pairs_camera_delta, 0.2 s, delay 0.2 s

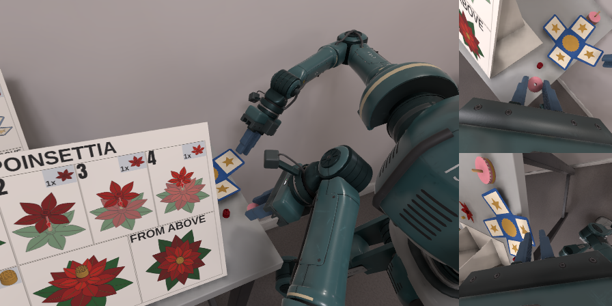R 39 -9 787, -51 81 30, 63 12 76, 16. L 54 112 573, -58 41 70, 45 -55 70, 29. Base. Camera 539, 10 -75 -65

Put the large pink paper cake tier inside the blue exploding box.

R: position x=-21 y=-33 z=-18 rotation rx=+6.8 ry=-0.8 rz=-0.2 grip=+44 | L: position x=+0 y=+0 z=+0 grip=-2 | base forward=+0 left=+0 turn_left=+0.0
